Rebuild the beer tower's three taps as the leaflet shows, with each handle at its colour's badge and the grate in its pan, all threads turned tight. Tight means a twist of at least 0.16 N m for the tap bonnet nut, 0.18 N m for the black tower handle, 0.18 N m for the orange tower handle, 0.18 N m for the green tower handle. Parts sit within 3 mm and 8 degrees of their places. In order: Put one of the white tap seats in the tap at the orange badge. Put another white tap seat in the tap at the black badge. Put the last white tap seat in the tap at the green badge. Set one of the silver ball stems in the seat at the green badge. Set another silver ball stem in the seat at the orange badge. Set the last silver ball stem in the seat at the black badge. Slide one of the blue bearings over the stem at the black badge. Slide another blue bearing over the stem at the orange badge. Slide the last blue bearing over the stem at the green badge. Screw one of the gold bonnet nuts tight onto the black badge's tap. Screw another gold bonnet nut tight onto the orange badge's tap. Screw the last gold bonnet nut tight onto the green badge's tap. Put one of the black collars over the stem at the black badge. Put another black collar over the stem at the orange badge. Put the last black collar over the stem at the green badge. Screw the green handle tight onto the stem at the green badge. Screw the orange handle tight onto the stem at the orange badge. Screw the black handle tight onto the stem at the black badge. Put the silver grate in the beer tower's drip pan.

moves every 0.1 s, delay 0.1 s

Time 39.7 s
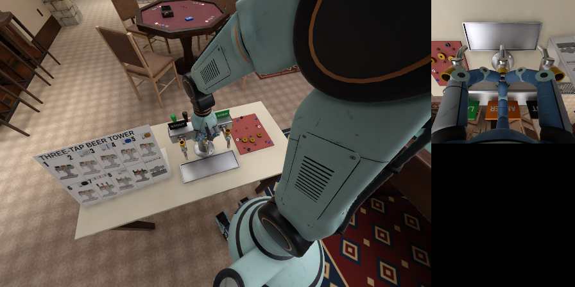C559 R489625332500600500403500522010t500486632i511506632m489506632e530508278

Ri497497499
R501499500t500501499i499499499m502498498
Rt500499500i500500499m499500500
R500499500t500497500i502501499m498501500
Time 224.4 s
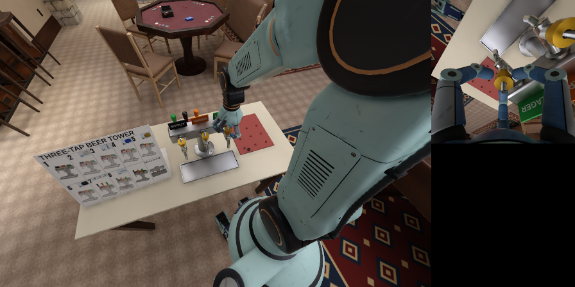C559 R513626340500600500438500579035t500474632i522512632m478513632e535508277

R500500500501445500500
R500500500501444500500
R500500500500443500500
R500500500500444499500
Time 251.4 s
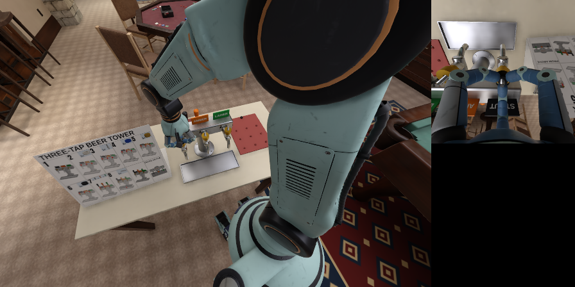C559 R465623325500600500402500521013t500485632i513507632m487506632e521511281

hold
R500499500i497497498
Rt500501499i499499499m501499499
Rt500499500i501500500m499500500
Rt500497500i502502500m497501500
Rt500495500i504502500m496502500
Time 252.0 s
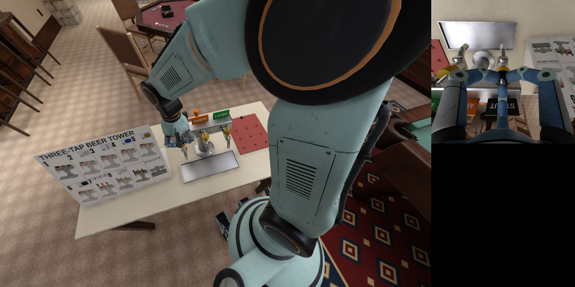C559 R465623325500600500402500521015t500484632i514507632m486506632e521511281

Rt500494500i505503500m495504500
Rt500496500
hold
R500498500m500501501
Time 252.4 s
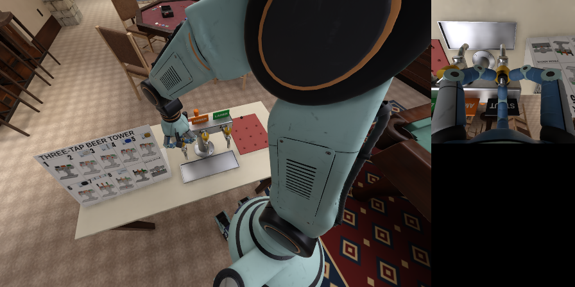C559 R465623325500600500402500521026t500478632i518510632m482510632e521511281

R500489500t500501501i500501501
R501480501
R507476507
R514477516
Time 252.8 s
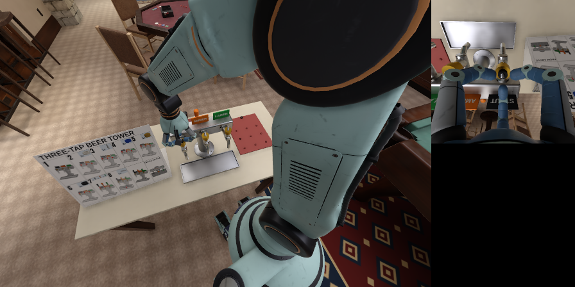C559 R465618326500600500402500521027t500479633i519511633m481511633e523510279

R522477527
R529479535
R533482539
R535486540
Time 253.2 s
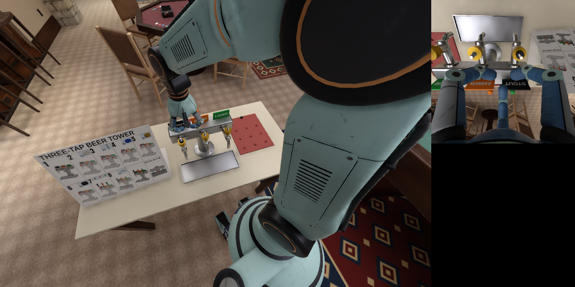C559 R474608336499600500402499521027t500479633i519511633m481511633e528509278

R535490540
R536493541
R536498541
R536503542
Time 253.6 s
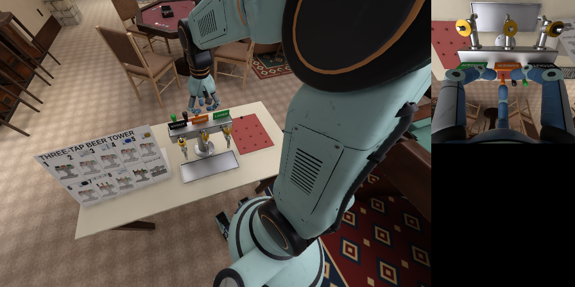C559 R489603353499600500402499521027t500479633i519511633m481511633e529510283

R535509541
R534515539
R533522538
R531528536
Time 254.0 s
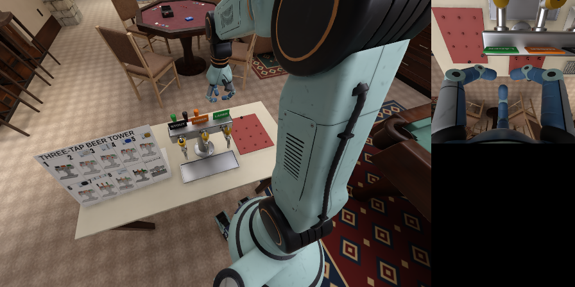C559 R505606371499600499402499521027t500479633i519511633m481511633e530514293

R528535532
R524539528
R520544524
R517549520
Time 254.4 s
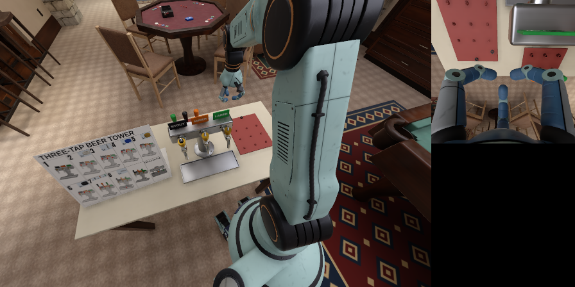C559 R517620385500600499402500521027t500479633i519511633m481511633e531522307

R513552516
R511553513
R508554509
R506554507501501500500
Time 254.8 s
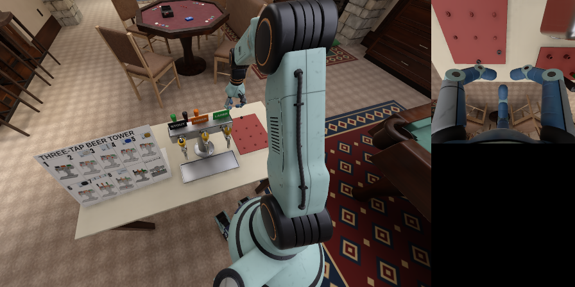C559 R524642392500600499402500521027t500479633i519511633m481511633e532532320

R504554504
R502549502
R500539500
R500525500
